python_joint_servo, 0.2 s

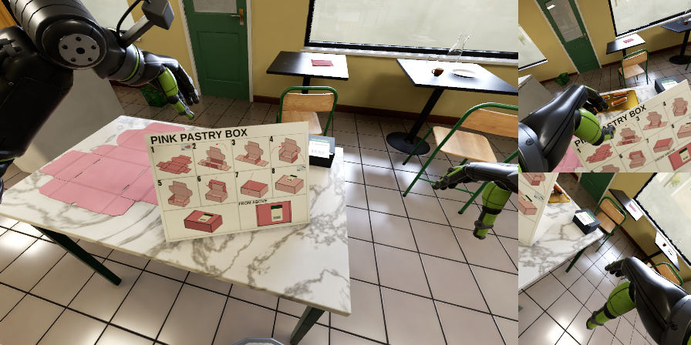R joints 58 105 -47 129 -95 62 -149, 363 -398 210, 0 0 -100, 100 0 0, 96, tips 15 -12 123, 21 106 124, 4 106 125, -13 107 122, -28 104 102. L joints 86 45 -49 111 65 -90 65, 517 151 346, 18 -33 -93, -98 -7 -16, 38, tips 16 -22 124, 21 -74 125, 4 -76 125, -12 -74 122, -27 -76 109. Torso joints 374. Base. Camera 104 0 547, 72 1 -69, 1 -100 0
right.servo_j([1.020, 1.828, -0.820, 2.249, -1.652, 1.085, -2.593])
right.gripper.move(0.096)
right.move_thumb(0.015, -0.012, 0.123)
right.move_index(0.021, 0.106, 0.124)
right.move_middle(0.004, 0.106, 0.125)
right.move_ring(-0.013, 0.107, 0.122)
right.move_little(-0.028, 0.104, 0.102)
left.servo_j([1.496, 0.781, -0.849, 1.930, 1.132, -1.578, 1.141])
left.gripper.move(0.038)
left.move_thumb(0.016, -0.022, 0.124)
left.move_index(0.021, -0.074, 0.125)
left.move_middle(0.004, -0.076, 0.125)
left.move_ring(-0.012, -0.074, 0.122)
left.move_little(-0.027, -0.076, 0.109)
torso.move(0.374)
base.move(0.000, 0.000, 0.000)

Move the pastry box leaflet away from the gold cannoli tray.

left.servo_j([1.425, 0.724, -0.887, 1.907, 0.997, -1.416, 1.243])
left.move_thumb(0.015, -0.020, 0.124)
left.move_index(0.021, -0.072, 0.126)
left.move_middle(0.004, -0.075, 0.125)
left.move_ring(-0.012, -0.073, 0.122)
left.move_little(-0.027, -0.075, 0.109)
